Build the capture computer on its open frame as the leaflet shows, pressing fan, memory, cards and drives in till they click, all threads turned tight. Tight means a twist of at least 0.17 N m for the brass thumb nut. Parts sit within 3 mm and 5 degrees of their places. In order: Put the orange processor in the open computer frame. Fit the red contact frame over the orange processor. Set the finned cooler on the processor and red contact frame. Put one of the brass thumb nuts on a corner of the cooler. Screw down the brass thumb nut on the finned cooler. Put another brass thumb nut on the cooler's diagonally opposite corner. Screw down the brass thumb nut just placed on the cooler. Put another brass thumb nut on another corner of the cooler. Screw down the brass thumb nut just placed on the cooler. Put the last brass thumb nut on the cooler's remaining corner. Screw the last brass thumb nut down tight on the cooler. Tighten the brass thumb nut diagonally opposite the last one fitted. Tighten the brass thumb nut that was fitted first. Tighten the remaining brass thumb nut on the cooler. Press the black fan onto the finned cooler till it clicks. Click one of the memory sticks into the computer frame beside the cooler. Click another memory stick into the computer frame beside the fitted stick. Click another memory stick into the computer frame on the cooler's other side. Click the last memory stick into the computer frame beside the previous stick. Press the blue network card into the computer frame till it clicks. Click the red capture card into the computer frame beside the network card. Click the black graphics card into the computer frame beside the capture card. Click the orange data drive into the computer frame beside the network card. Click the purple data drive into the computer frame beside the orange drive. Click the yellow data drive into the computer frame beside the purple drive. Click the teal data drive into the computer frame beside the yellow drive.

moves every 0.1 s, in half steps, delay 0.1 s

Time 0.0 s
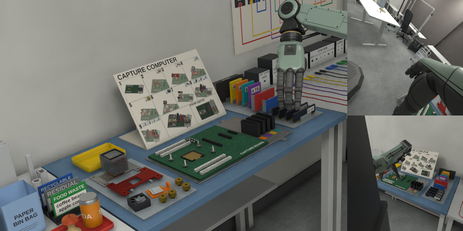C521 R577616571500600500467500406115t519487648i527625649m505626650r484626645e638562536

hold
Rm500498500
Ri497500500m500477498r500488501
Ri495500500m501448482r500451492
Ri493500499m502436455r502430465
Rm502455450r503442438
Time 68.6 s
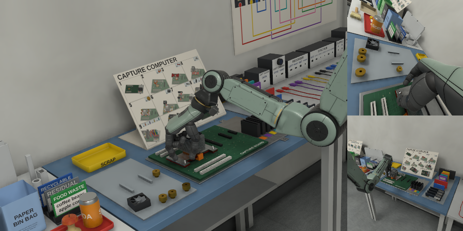C521 R487656574500600499400500510019t520530649i520582650m508553590r487549580e584620525

R465496489501530498500
R463494488500532500500
R462494489502534501500
R461496488502534501500
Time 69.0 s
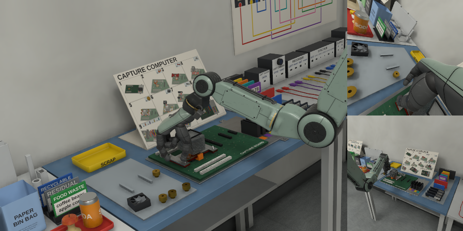C521 R480655571500600500405500530019t520530649i520582650m508553590r487549580e580620523

R462494487500534500500
R462494487500534500500
R462494487502532501500
R468498489500528500500
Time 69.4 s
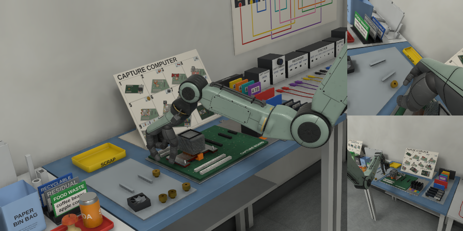C521 R471654569500600500416500554019t520530649i520582650m508553590r487549580e574618521

R472498493500524500500
R481508495500516500500
R490518497501508498500
R497514497501504498500
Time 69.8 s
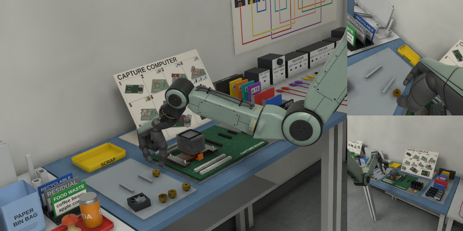C521 R465654567500600500427500569019t520530649i520582650m508553590r487549580e568615519

R500504500
hold
hold
R503518500
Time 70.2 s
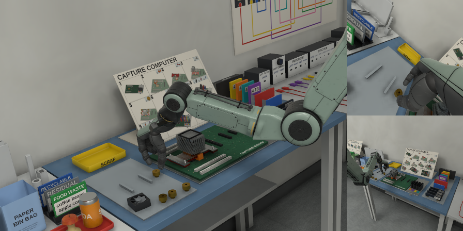C521 R465656567501600500429501570019t520530649i520582650m508553590r487549580e568615519

R503534500
R503536500
R500526500500500503500
R500516500
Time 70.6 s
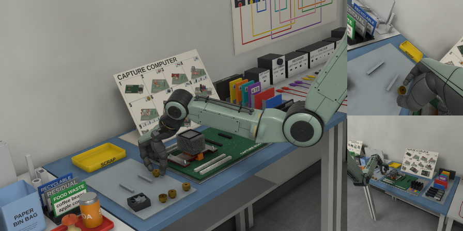C521 R465662567501600500428501570019t520530649i520582650m508553590r487549580e569615518

hold
hold
Rt500501500i500498500
Rt500505500i501495500
hold
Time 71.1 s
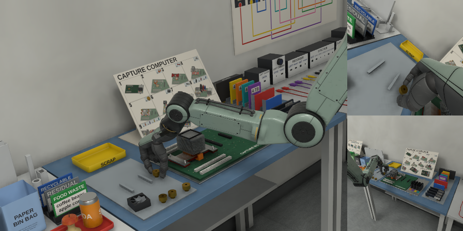C521 R465664567500600500428500570018t520530649i520581650m508553590r487549580e570616518

Ri500495500
Rt500504500i500495500
Ri500495500
Rt499500500i500499500
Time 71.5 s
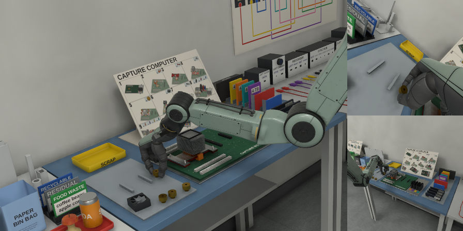C521 R465664567500600500428500570010t520535649i521576650m508553590r487549580e570616518

Rt500503499i501495499m500500499r500500499
Rt500508498i501492497m500499496r500500496
Rt501510497i501490497
Rm500500496r500500496
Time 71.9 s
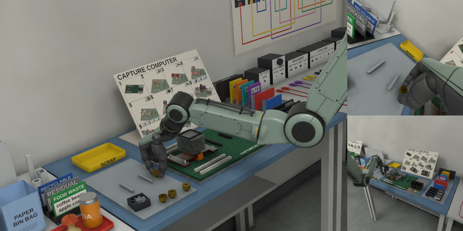C521 R465664567500600500428500570009t520535649i521574650m508552587r487549577e570616518

Rt501511498i502491498m500500496r500500497
Rm500500496r500500497
Rt501510498m500500496r500501497
hold
